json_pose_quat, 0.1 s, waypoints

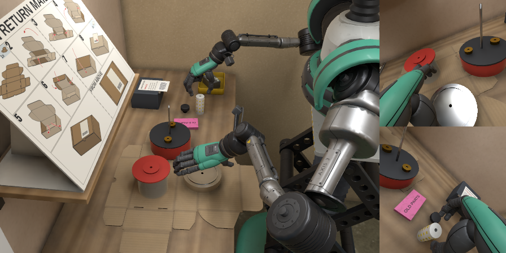R 445 -238 97, 0 1 -100, 96 29 0, 50, tips 15 15 124, 24 79 126, 6 79 125, -10 41 66, -22 40 59. L 365 112 61, 11 -27 -96, -97 -24 -4, 96, tips 15 35 108, 21 -129 108, 4 -129 109, -13 -130 105, -30 -122 87. Base. Camera 238 883 839, 17 -76 -62, -98 -22 0
{"right": {"position": [0.445, -0.238, 0.097], "rotation": [0.001, -0.596, -0.803, -0.003], "gripper": 0.050, "thumb": [0.015, 0.015, 0.124], "index": [0.024, 0.079, 0.126], "middle": [0.006, 0.079, 0.125], "ring": [-0.010, 0.041, 0.066], "little": [-0.022, 0.040, 0.059]}, "left": {"position": [0.365, 0.112, 0.061], "rotation": [0.073, 0.778, -0.611, 0.126], "gripper": 0.096, "thumb": [0.015, 0.035, 0.108], "index": [0.021, -0.129, 0.108], "middle": [0.004, -0.129, 0.109], "ring": [-0.013, -0.130, 0.105], "little": [-0.030, -0.122, 0.087]}, "base": [0.000, 0.000, 0.000]}

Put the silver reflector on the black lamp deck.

{"right": {"position": [0.445, -0.237, 0.070], "rotation": [0.004, -0.595, -0.804, -0.003], "gripper": 0.036, "thumb": [0.015, 0.021, 0.125], "index": [0.024, 0.071, 0.126], "middle": [0.006, 0.072, 0.125], "little": [-0.021, 0.040, 0.059]}, "left": {"position": [0.367, 0.109, 0.031], "rotation": [0.072, 0.776, -0.614, 0.125], "thumb": [0.015, 0.030, 0.113], "index": [0.021, -0.120, 0.116], "middle": [0.004, -0.121, 0.117], "ring": [-0.013, -0.122, 0.112], "little": [-0.028, -0.116, 0.093]}}
